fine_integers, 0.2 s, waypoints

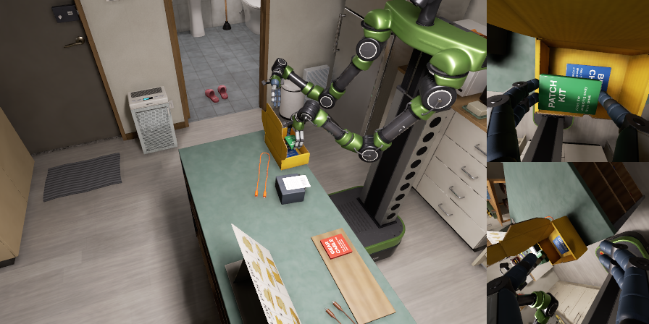R 493 -404 1011, 28 64 -72, -47 -56 -68, 96, tips 0 -57 146, 12 56 147, -12 56 147. L 513 -109 966, 15 1 -99, 1 -100 -1, 85, tips 0 53 146, 12 -49 147, -12 -49 146. Base. Camera 1143 1054 2064, -22 -69 -69, -95 31 -2
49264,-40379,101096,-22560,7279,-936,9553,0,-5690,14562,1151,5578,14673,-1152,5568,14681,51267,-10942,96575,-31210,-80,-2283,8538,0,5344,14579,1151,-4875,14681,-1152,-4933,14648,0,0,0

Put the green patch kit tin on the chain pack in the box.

49261,-40378,101099,-22567,7280,-935,9569,0,-5651,14542,1152,5614,14669,-1152,5604,14677,51316,-15240,93638,-31275,-96,-2348,7089,0,4431,14632,1151,-3881,14678,-1152,-4131,14718,-5,-10,3
